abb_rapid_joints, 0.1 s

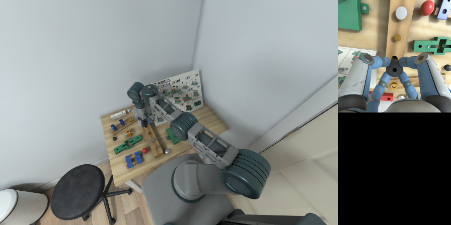R joints 119 -137 84 5 -24 90 -10, 490 50 105, 0 0 -100, 62 78 0, 32, tips 0 -26 157, 26 0 157, 0 25 157, -25 0 157. Torso joints 586. Base. Head -28 52. Camera 6 128 791, 54 -29 -79, -47 -88 0
MoveAbsJ [118.8,-136.5,84.2,5.3,-23.7,90.2,-9.9], vmax, fine, tool0;
g_MoveTo 32.3;
Set_thumb [0.0,-25.9,156.6];
Set_index [26.0,0.0,156.8];
Set_middle [0.0,25.4,156.7];
Set_ring [-25.4,0.0,156.6];
Set_torso [585.8];
Set_base [0.0,0.0,0.0];
Set_head [-28.0,51.9];

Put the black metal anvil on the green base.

MoveAbsJ [117.6,-135.7,75.4,14.3,-23.6,90.3,-9.6], vmax, fine, tool0;
g_MoveTo 17.3;
Set_thumb [0.0,-12.4,150.6];
Set_index [5.4,0.0,146.8];
Set_middle [0.0,5.8,146.8];
Set_ring [-5.8,0.0,146.8];
Set_head [-27.8,51.9];
